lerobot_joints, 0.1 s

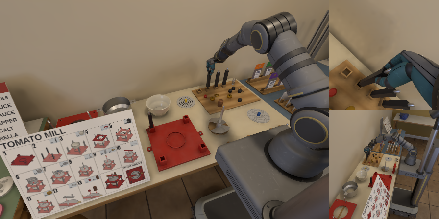R joints -5 51 -21 76 49 24 -44, 654 -63 921, 0 0 -100, 100 1 0, 4, tips 13 27 104, 13 50 105, 6 37 53. Torso joints 591. Base. Camera -64 422 1409, 71 -18 -68, -31 -95 -6
{"j1.pos": -5.0, "j2.pos": 51.0, "j3.pos": -21.2, "j4.pos": 75.7, "j5.pos": 49.4, "j6.pos": 24.4, "j7.pos": -44.0, "grip.pos": 5, "thumb_x.pos": 12.7, "thumb_y.pos": 26.8, "thumb_z.pos": 104.4, "index_x.pos": 13.3, "index_y.pos": 50.4, "index_z.pos": 105.2, "middle_x.pos": 5.8, "middle_y.pos": 37.1, "middle_z.pos": 53.1, "t1.pos": 591.2, "forward.pos": 0.0, "left.pos": 0.0, "turn_left.pos": 0.0}

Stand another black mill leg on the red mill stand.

{"j1.pos": -7.6, "j2.pos": 43.2, "j3.pos": -22.2, "j4.pos": 81.7, "j5.pos": 48.1, "j6.pos": 27.0, "j7.pos": -46.3, "grip.pos": 0, "thumb_x.pos": 13.6, "thumb_y.pos": 37.9, "thumb_z.pos": 101.0, "index_x.pos": 14.8, "index_y.pos": 40.4, "index_z.pos": 101.9, "middle_x.pos": 5.8, "middle_y.pos": 37.1, "middle_z.pos": 53.0, "t1.pos": 590.8, "forward.pos": 0.1, "left.pos": 0.0, "turn_left.pos": 0.0}
